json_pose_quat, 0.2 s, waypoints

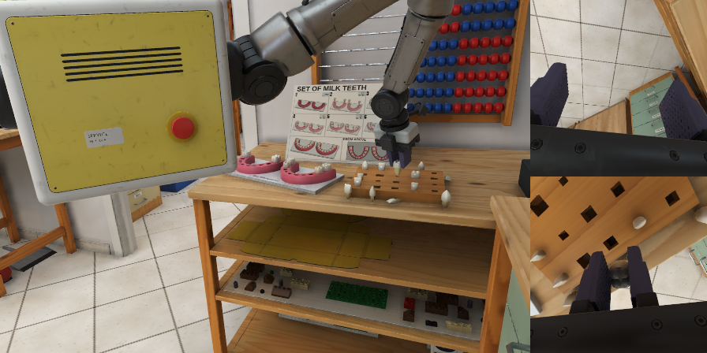R 97 -639 894, 12 -32 -94, -94 -35 0, 21. L 448 16 1140, 0 0 -100, 0 -100 0, 94. Base. Camera -672 18 1196, 89 -32 -32, -36 -93 -6
{"right": {"position": [0.097, -0.639, 0.894], "rotation": [0.099, 0.809, -0.561, 0.144], "gripper": 0.021}, "left": {"position": [0.448, 0.016, 1.140], "rotation": [0.000, -1.000, 0.000, 0.000], "gripper": 0.094}, "base": [0.000, 0.000, 0.000]}

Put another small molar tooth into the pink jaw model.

{"right": {"position": [0.210, -0.573, 0.894], "rotation": [0.136, 0.605, -0.777, 0.109], "gripper": 0.014}, "left": {"position": [0.449, 0.015, 1.140]}}
